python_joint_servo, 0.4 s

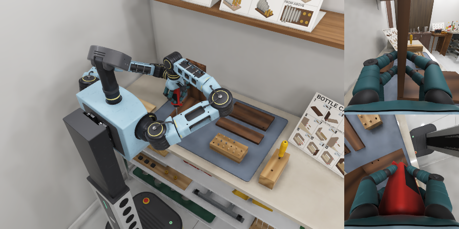R joints 106 31 -83 116 109 -97 -78, 355 -53 313, -2 1 -100, -97 25 2, 16, tips 21 -15 128, 19 17 129, -19 17 129, -19 -17 129. L joints 76 43 -102 77 14 49 146, 559 41 230, 15 -99 -2, -99 -15 -6, 9, tips 18 13 130, 19 -12 130, -19 -13 130, -19 12 130. Torso joints 789. Base. Camera -395 -849 1291, 47 53 -71, 69 -72 -8
right.servo_j([1.845, 0.545, -1.453, 2.024, 1.911, -1.687, -1.370])
right.gripper.move(0.016)
right.move_thumb(0.021, -0.015, 0.128)
right.move_index(0.019, 0.017, 0.129)
right.move_middle(-0.019, 0.017, 0.129)
right.move_ring(-0.019, -0.017, 0.129)
left.servo_j([1.332, 0.749, -1.785, 1.350, 0.251, 0.848, 2.551])
left.gripper.move(0.009)
left.move_thumb(0.018, 0.013, 0.130)
left.move_index(0.019, -0.012, 0.130)
left.move_middle(-0.019, -0.013, 0.130)
left.move_ring(-0.019, 0.012, 0.130)
torso.move(0.789)
base.move(0.000, 0.000, 0.000)

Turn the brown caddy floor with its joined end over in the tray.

right.servo_j([1.851, 0.545, -1.454, 2.023, 1.915, -1.687, -1.370])
right.gripper.move(0.001)
right.move_thumb(0.018, 0.013, 0.111)
right.move_index(0.019, -0.027, 0.094)
right.move_middle(-0.019, -0.027, 0.095)
right.move_ring(-0.019, 0.026, 0.096)
left.servo_j([1.331, 0.750, -1.784, 1.351, 0.259, 0.853, 2.555])
left.gripper.move(0.000)
left.move_thumb(0.018, -0.018, 0.111)
left.move_index(0.019, 0.033, 0.087)
left.move_middle(-0.019, 0.033, 0.086)
left.move_ring(-0.019, -0.030, 0.095)
torso.move(0.742)
